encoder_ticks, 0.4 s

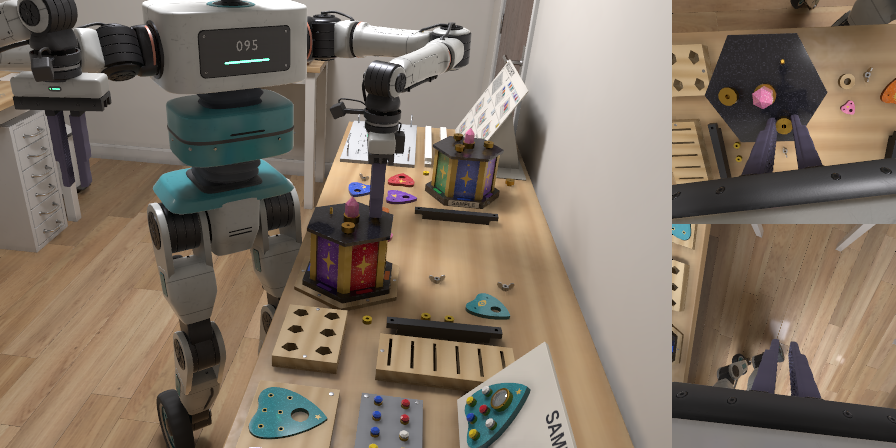R joints 123 81 -101 116 -76 107 -115, 350 -389 287, 0 0 -100, -48 -88 0, 16. L joints 93 36 -94 103 -88 88 124, 447 140 160, 0 0 -100, -84 54 1, 23. Torso joints 393. Base. Camera 1331 -502 683, -75 47 -46, 51 86 4
3453,2968,896,3368,1188,3267,744,16,3108,2457,981,3219,1049,3046,3463,23,393,0,0,2048

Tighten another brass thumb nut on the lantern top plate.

3453,2968,896,3368,1189,3267,744,16,3095,2462,997,3225,1038,3053,2872,14,393,0,0,2048
